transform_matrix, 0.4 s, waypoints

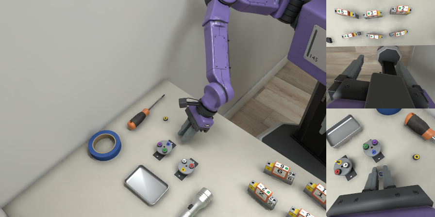R 634 -142 27, 55 -15 -82, -25 -97 0, 17. L 398 231 229, 0 0 -100, 0 -100 0, 94. Camera 1011 392 985, -31 -55 -78, -83 56 -6
right matrix: 0.794 -0.254 0.553 0.634 -0.208 -0.967 -0.146 -0.142 0.572 0.001 -0.820 0.027; gripper: 0.017
left matrix: 1.000 0.000 0.002 0.398 0.000 -1.000 -0.001 0.231 0.002 0.001 -1.000 0.229; gripper: 0.094

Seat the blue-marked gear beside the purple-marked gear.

right matrix: 0.818 -0.058 0.572 0.686 -0.046 -0.998 -0.035 -0.146 0.574 0.002 -0.819 0.062; gripper: 0.000
left matrix: 1.000 0.000 0.002 0.397 0.000 -1.000 -0.001 0.232 0.002 0.001 -1.000 0.229
